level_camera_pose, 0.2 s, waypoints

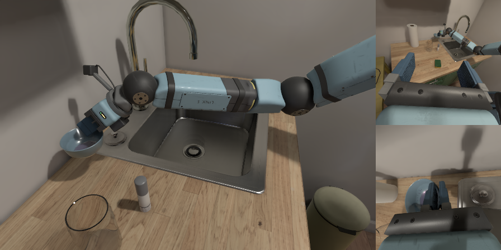R -246 328 436, -81 58 -4, 12 24 96, 8. L 290 19 -163, -69 15 70, 71 2 70, 94. Camera 1361, 0 60 80, 100 0 0
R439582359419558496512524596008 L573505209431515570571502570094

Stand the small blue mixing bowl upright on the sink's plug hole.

R439582359419558496512524596001 L573504209431515570571502570094
